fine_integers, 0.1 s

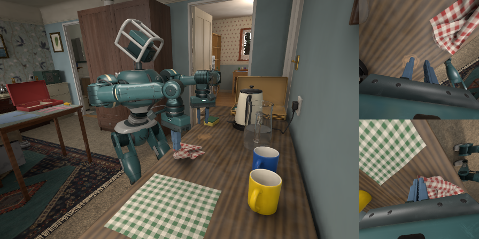R 594 -187 103, 1 0 -100, -100 2 -1, 2. L 496 59 114, 0 1 -100, -58 -81 -1, 25. Base. Camera 1073 -568 413, -73 61 -32, 65 76 -4
59427,-18728,10298,-21913,22403,-191,164,49562,5928,11352,-29860,9562,-2,2523,0,0,0

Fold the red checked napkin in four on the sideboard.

60131,-19863,9598,-23774,20401,-180,244,50619,4866,11252,-28966,12002,-10,2523,6,15,-3
